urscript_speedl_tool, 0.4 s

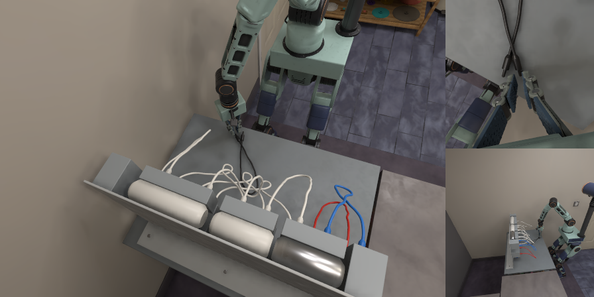R -77 907 574, 0 100 0, -92 0 -40, 13. Base. Camera 948, -12 87 47, 99 14 0

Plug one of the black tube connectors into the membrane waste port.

speedl(in_tool([0.000, 0.000, 0.055, 0.00, 0.00, 0.00]), a=5)
rq_move(231)
set_base([0.000, 0.000, 0.000])
